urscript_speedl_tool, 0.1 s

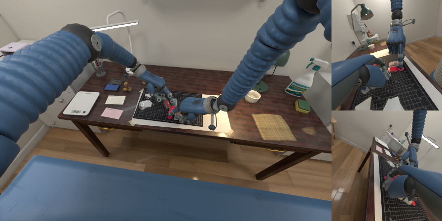R 125 690 503, -2 99 13, -83 -9 55, 0, tips 56 124 151, 50 176 193, 9 64 103, -19 60 95. L -52 674 647, 8 96 -28, -100 9 1, 0, tips 56 -124 151, 51 -176 193, 9 -65 103, -18 -60 95. Camera 704, 0 76 65, 100 0 0

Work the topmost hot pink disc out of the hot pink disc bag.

speedl(in_tool([0.029, -0.017, -0.008, 0.00, 0.00, 0.00]), a=5) # right
rq_move(255) # right
set_thumb([0.000, 0.000, 0.000]) # right
set_index([0.000, 0.000, 0.000]) # right
set_middle([0.000, 0.000, 0.000]) # right
set_ring([0.000, 0.000, 0.000]) # right
speedl(in_tool([-0.006, 0.002, -0.001, 0.00, 0.00, 0.00]), a=5) # left
rq_move(255) # left
set_thumb([0.000, 0.000, 0.000]) # left
set_index([0.000, 0.000, 0.000]) # left
set_middle([0.000, 0.000, 0.000]) # left
set_ring([0.000, 0.000, 0.000]) # left
